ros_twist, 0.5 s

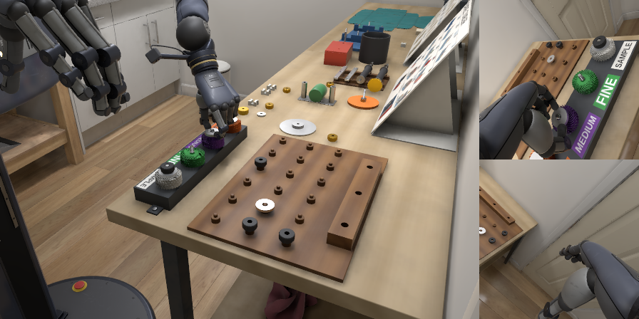R 439 -278 331, 0 0 -100, 100 0 0, 96, tips 15 -12 123, 21 106 124, 4 106 125, -13 107 122, -28 104 102. L 428 167 56, 0 0 -100, -74 68 0, 15, tips 17 -25 107, 17 -66 108, 7 -44 65, -10 -41 58, -22 -41 53. Base. Camera 703 -587 472, -24 83 -51, 96 27 -1

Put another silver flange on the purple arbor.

right_twist: {linear: {x: 0.000, y: 0.000, z: 0.000}, angular: {x: 0.00, y: 0.00, z: 0.00}}
right_gripper: {position: 0.096}
right_thumb: {thumb_x: 0.000, thumb_y: 0.000, thumb_z: 0.000}
right_index: {index_x: 0.000, index_y: 0.000, index_z: 0.000}
right_middle: {middle_x: 0.000, middle_y: 0.000, middle_z: 0.000}
right_ring: {ring_x: 0.000, ring_y: 0.000, ring_z: 0.000}
right_little: {little_x: 0.000, little_y: 0.000, little_z: 0.000}
left_twist: {linear: {x: 0.001, y: 0.001, z: -0.007}, angular: {x: 0.00, y: 0.00, z: 0.00}}
left_gripper: {position: 0.001}
left_thumb: {thumb_x: -0.003, thumb_y: -0.001, thumb_z: -0.003}
left_index: {index_x: 0.000, index_y: 0.000, index_z: 0.000}
left_middle: {middle_x: 0.000, middle_y: 0.000, middle_z: 0.000}
left_ring: {ring_x: -0.001, ring_y: -0.003, ring_z: -0.003}
left_little: {little_x: 0.000, little_y: 0.000, little_z: 0.000}
cmd_vel: {linear: {x: 0.000, y: 0.000}, angular: {z: 0.000}}
